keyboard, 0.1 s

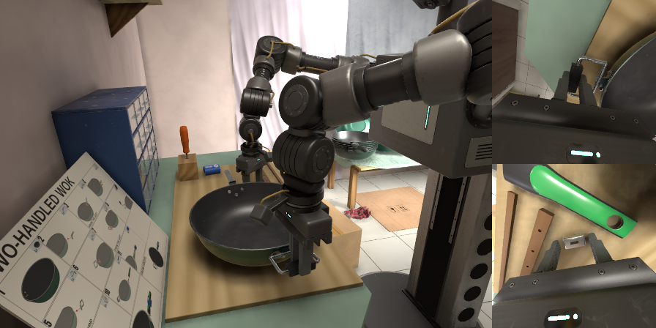R 3 446 914, 0 100 0, -61 0 -79, 54. L 81 371 445, 0 100 0, -35 0 94, 19. Base. Camera 475, -2 36 93, 100 5 0

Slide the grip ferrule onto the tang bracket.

R> f1 L> x19
